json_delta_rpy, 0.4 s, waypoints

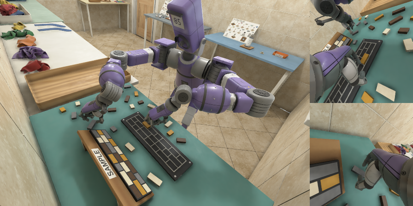R 670 -203 30, 0 1 -100, 42 -91 -1, 20, tips 17 22 107, 17 71 108, 6 44 74, -10 40 66. L 496 51 42, -4 5 -100, -64 76 7, 15, tips 17 -26 106, 17 -68 108, 6 -43 74, -10 -40 66. Base. Camera 954 277 605, -67 -37 -64, -55 83 10

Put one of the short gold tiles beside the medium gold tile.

{"right": {"thumb": {"thumb_x": 0.4, "thumb_y": 0.5, "thumb_z": -0.3}, "index": {"index_x": 0.1, "index_y": 0.6, "index_z": -0.3}, "middle": {"middle_x": 0.0, "middle_y": 0.2, "middle_z": 0.5}, "ring": {"ring_x": 0.0, "ring_y": 0.0, "ring_z": 0.1}}, "left": {"position": {"x": -11.5, "y": 34.2, "z": 0.4}, "rotation": {"roll": -1.7, "pitch": -1.3, "yaw": -25.9}, "thumb": {"thumb_x": -0.1, "thumb_y": 0.0, "thumb_z": 0.0}, "index": {"index_x": -0.3, "index_y": 0.1, "index_z": -0.1}, "middle": {"middle_x": 0.0, "middle_y": -0.2, "middle_z": -0.6}, "ring": {"ring_x": 0.0, "ring_y": 0.0, "ring_z": 0.1}}, "base": {"forward": -0.1, "left": 0.1, "turn_left": 0.0}}
